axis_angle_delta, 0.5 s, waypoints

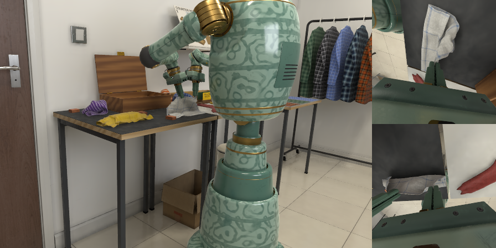R 428 -152 903, -16 18 -97, -1 -98 -18, 2. L 428 -35 899, -20 -25 -95, 98 -3 -20, 2. Base. Camera -597 1108 1094, 64 -74 -22, -75 -66 4

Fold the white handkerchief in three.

right position: 0.3 0.0 0.2; rotation: 0.02 0.39 -0.92 1.2; gripper: 0.3
left position: 0.4 0.0 0.3; rotation: 0.05 1.00 0.00 0.4; gripper: 0.3
base: 0.0 0.0 0.0
